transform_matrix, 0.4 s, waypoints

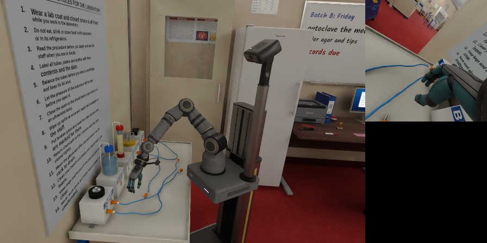R 505 -42 91, 3 7 -100, 86 50 6, 30, tips 13 18 104, 20 61 105, 5 61 106. Base. Camera 804 912 813, -47 -82 -34, -87 48 5
matrix: -0.507 0.861 0.029 0.505 0.861 0.505 0.065 -0.042 0.042 0.058 -0.997 0.091; gripper: 0.030; thumb: 0.013 0.018 0.104; index: 0.020 0.061 0.105; middle: 0.005 0.061 0.106
base: 0.000 0.000 0.000

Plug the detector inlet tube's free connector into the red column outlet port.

matrix: 0.158 0.986 0.048 0.442 0.969 -0.164 0.185 -0.075 0.190 0.018 -0.982 0.066; middle: 0.004 0.062 0.106
